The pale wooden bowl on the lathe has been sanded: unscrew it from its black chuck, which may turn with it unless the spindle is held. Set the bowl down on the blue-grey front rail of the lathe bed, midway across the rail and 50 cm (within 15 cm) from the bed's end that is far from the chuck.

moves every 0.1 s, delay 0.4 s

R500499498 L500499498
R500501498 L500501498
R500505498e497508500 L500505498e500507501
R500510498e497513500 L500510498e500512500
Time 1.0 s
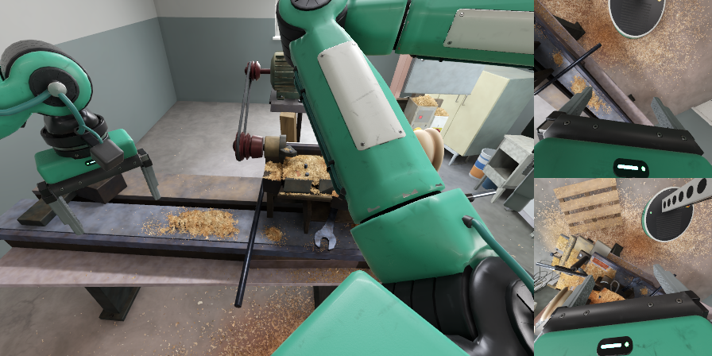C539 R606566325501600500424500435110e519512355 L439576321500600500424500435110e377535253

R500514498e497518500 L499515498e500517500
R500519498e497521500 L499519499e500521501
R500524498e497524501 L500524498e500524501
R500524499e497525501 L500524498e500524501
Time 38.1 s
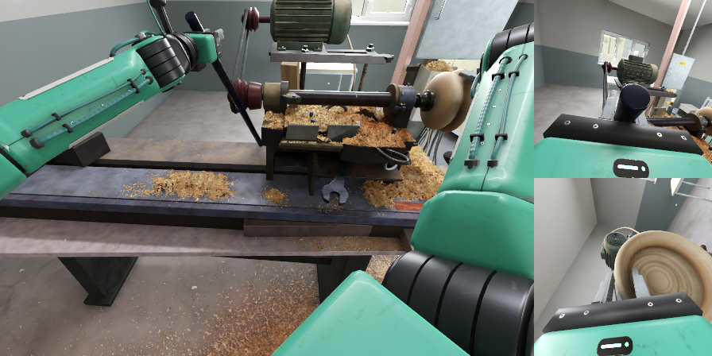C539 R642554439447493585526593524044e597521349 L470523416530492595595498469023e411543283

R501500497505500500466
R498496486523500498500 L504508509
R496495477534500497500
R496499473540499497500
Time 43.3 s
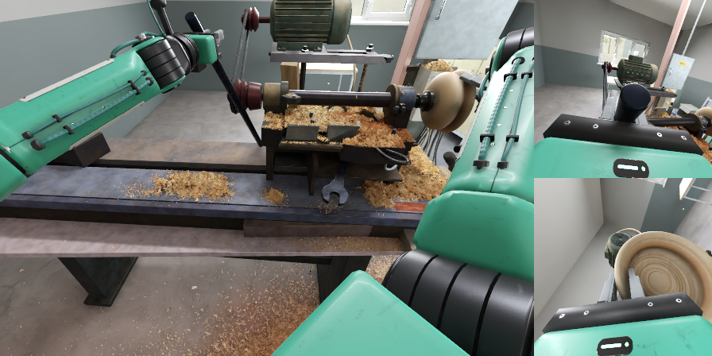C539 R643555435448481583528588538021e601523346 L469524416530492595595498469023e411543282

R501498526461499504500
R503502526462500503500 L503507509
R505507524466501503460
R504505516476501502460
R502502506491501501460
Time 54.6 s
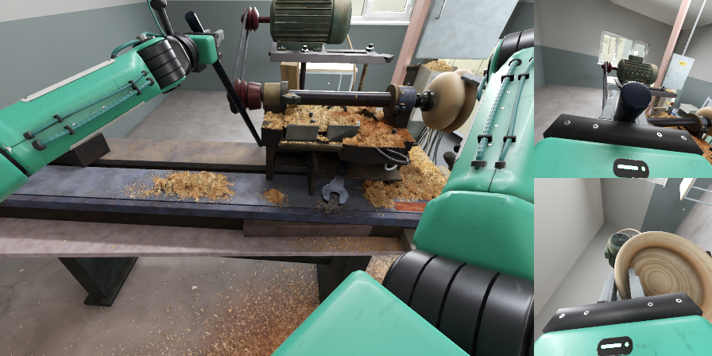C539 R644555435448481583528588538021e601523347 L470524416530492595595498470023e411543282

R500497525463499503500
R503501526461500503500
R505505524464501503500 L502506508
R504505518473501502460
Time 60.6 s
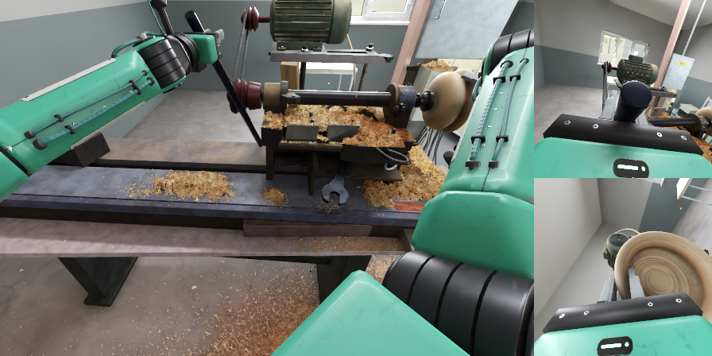C539 R644554437448487584527591531021e599523348 L470524416530492595595498470023e411543282

R502501502496501500500 L501511491
R499497493508500499500 L501509490
R498495488515500499500
R499496491511500499500
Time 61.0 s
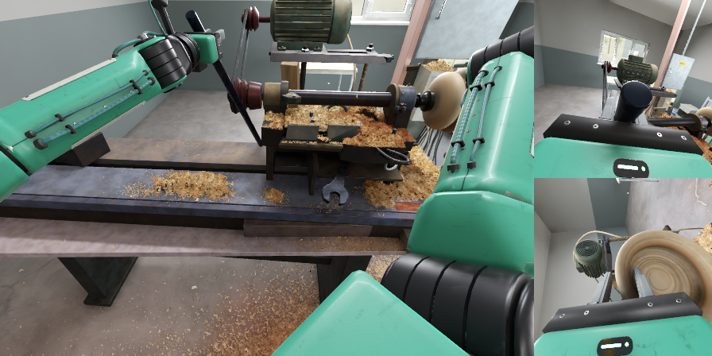C539 R644555447446530579523595479030e599528351 L470524416530492595595498469023e412543282

R499498495505500499500 L503500498
L503497505
R499498496504500500500 L503495510
R498498489515499499500e499499499 L501496507
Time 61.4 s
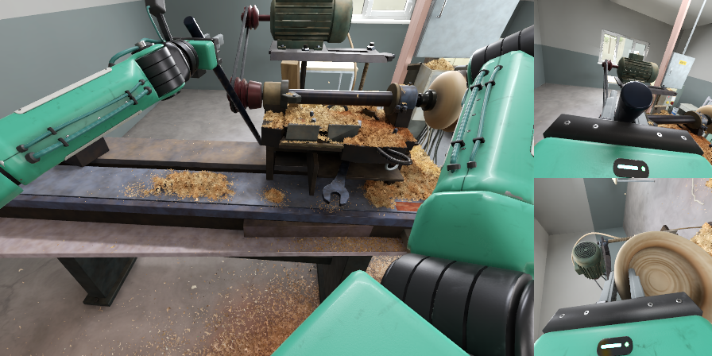C539 R645554445447526581523596484022e597525349 L470526413530492595595498470023e408546280

R497498480527499498500e502497497
R496500477532499497500
R496502479530499497500
R497502487518499498500
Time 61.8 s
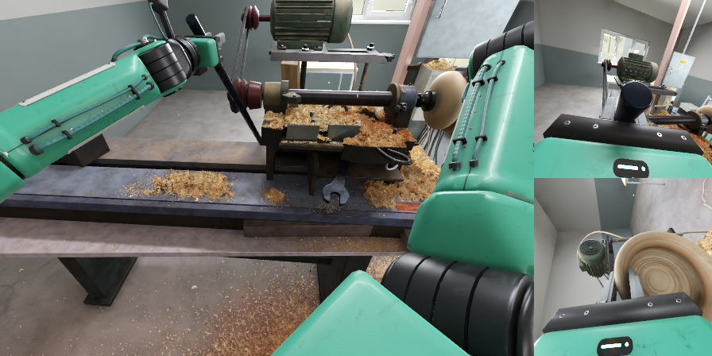C539 R645554444448521583523597491021e596524349 L470525415530493595595498469022e410544281

R498500498502499500525 L500502504
R499497512481499502500
R500496524464499503500
R502499526461500503500
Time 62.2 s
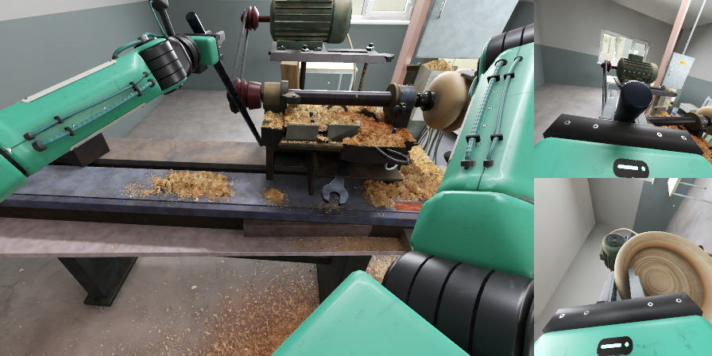C539 R644555436448484584528590534021e599523348 L470525416530493595595498469022e411543282

R504504522464501503500
R504505517472501502460
R501502508486501501460
R500499497503500500463
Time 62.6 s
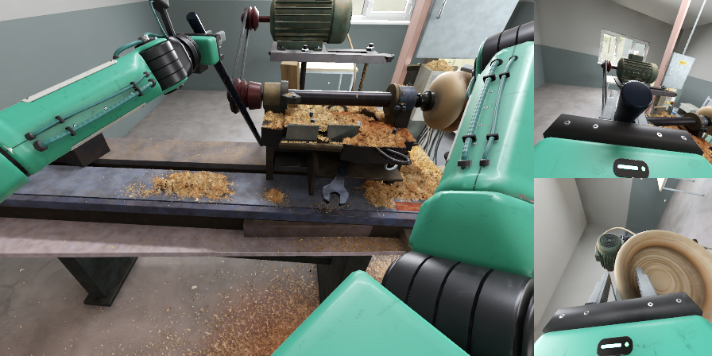C539 R644554440447503585525596513046e597522349 L471525416530493595595498469022e411543282

R498496486521500498500
R497495477532500497500
R497498473539500496500
R496501472540499496500
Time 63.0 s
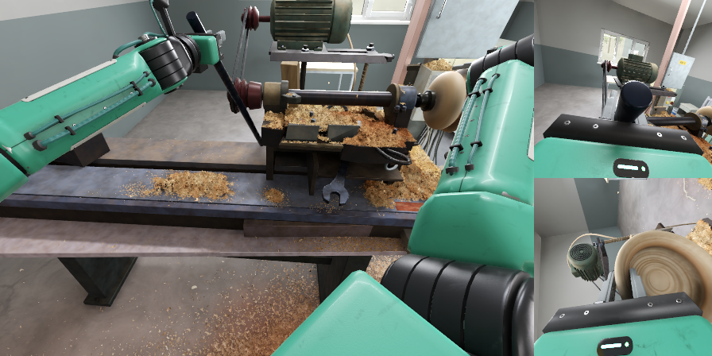C539 R645555448447534577522594474022e599529350 L470524416530493595595498469022e411543281

R497502481526499498500
R498500495507499499525
R499498510484499501500
R501496522466499503500
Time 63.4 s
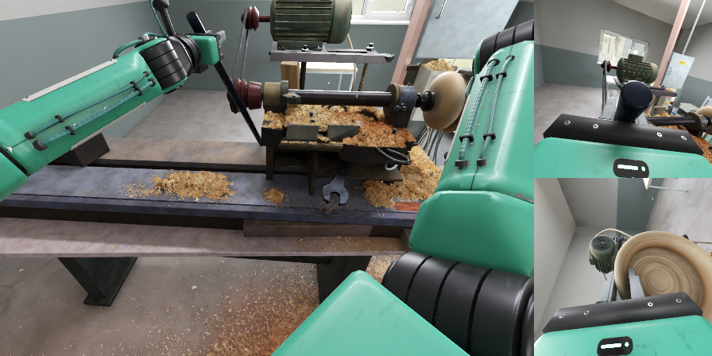C539 R644554439448499585526595516022e597522348 L471524416531493595595498469022e411543282

R502498525461500503500
R503503523464501503500
R503504519471501502460 L499502503
R502502509485501501460
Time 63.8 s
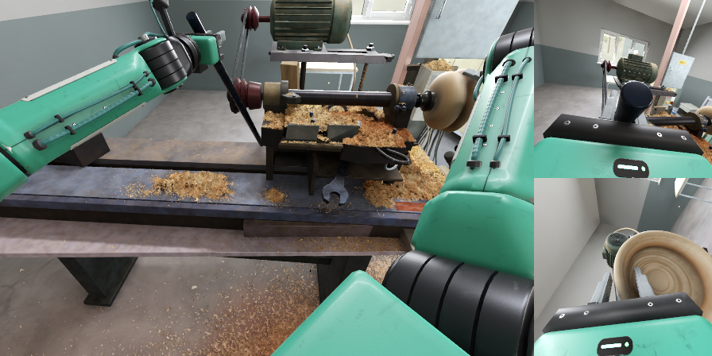C539 R644555437447489584527592528047e599523347 L470524416531493595595498469022e411543282

R500499498501501500460
R498496486519500499500
R497495478531499497500
R496498473538500497500e504491494
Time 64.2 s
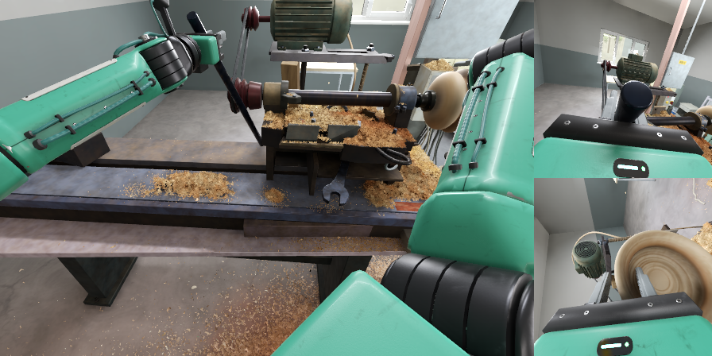C539 R645555447446531578523595477042e599528350 L471524416531493595595498469022e411543282

R496501471541500497500e513504493
R497502480528499497500
R498501492510499499500
L499502503
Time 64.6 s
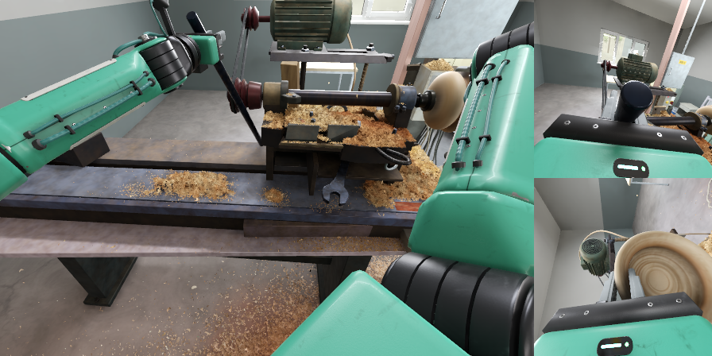C539 R645554443447514584525597499021e597523349 L471524416531493595595498469022e411543282

R498499499
R498499500499499500525
R499497510485499501500
R500496522467499503500
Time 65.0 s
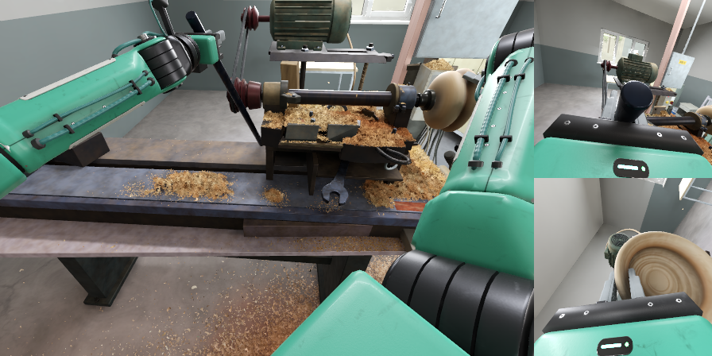C539 R644555435448481583528588538021e600523347 L470524416531493595595498469022e411542281

R501498525461500503500
R503502523464501503500
R504504519470501502460 L499502503
R502502510483500501460
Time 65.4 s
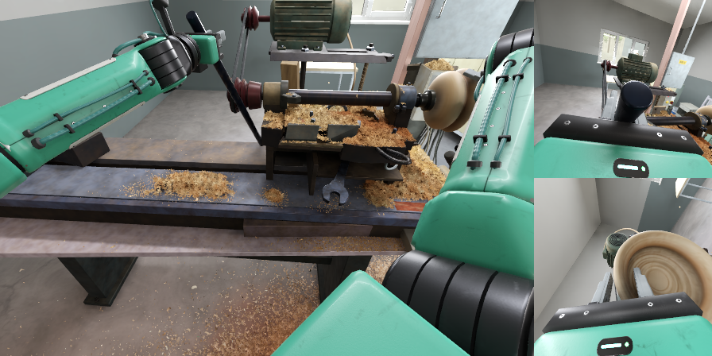C539 R644554437447488584527592530047e599523347 L470524416531493595595498469022e411542281

R500499499499500500460
R498496487518500499478
R497495478532500498500
R496498473540500497500
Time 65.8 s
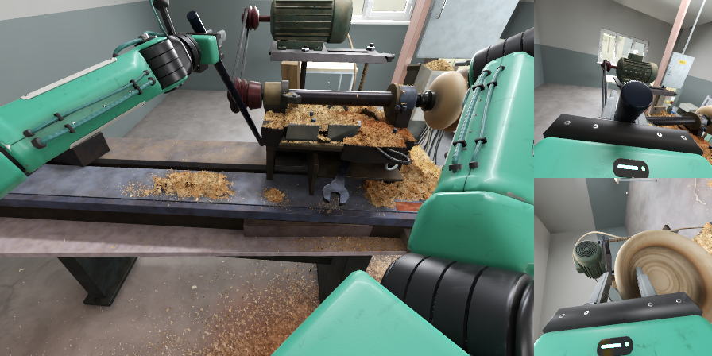C539 R645555447447531579523595478044e599528350 L471524416531493595595498469022e411542281

R496501471542500497500
R497502480528500498500
R498501493509499499525
R498498509486499501500 L499502503
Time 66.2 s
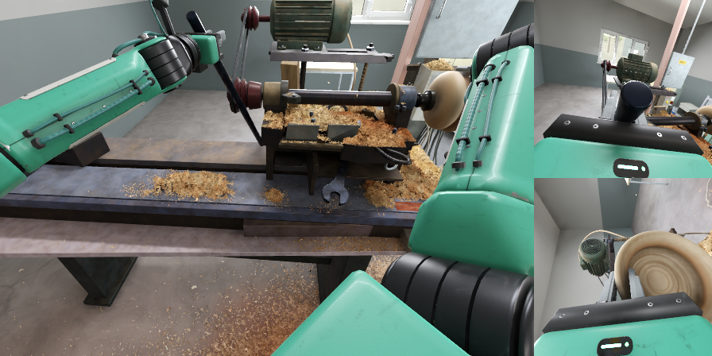C539 R645554443447514584524597499022e597523349 L471524416531493595595498469022e411542281

R500496522467499503500
R501497525461500503500
R503502523464500503500
R504504519470500503460
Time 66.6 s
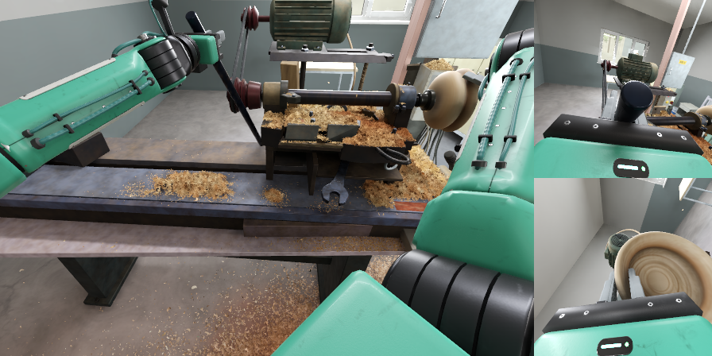C539 R644555435448481583528588538026e601523346 L470524416531493595595498469022e411542281

R503503510483501501460
R500500499499501500463
R498496487517500499500
R497495479531500498500e491481498
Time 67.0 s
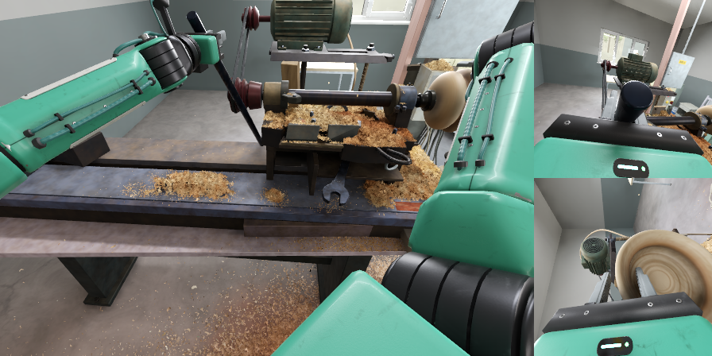C539 R645554445446523581523597488046e598525349 L471524416531493595595498469022e412542282

R496497477532500497500e498488496
R497499481527500498500
R497500488517499499500 L499505499
R498499495 L499508492
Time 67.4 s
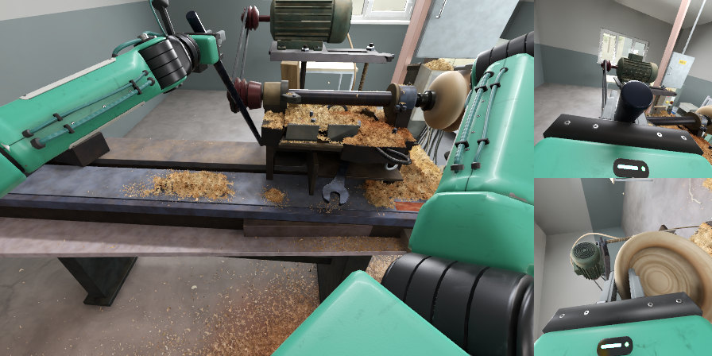C539 R645554446447526581523596485021e598525349 L470524416531493595595498469022e411542281

R498499498502499500500 L500508491e494510499
R498499498 L500504495e500504501
R498500494507499499500 L501502498e502493499
R497501490514499499500 Le503489499
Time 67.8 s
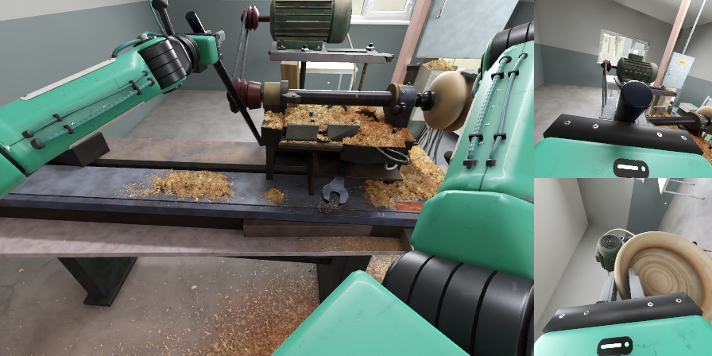C539 R645554438448494585527594523021e598521347 L470525416531493595595498469022e410543281

R497501491513499499500 Le503490499
Le504491500
Le504491500
Le504490500
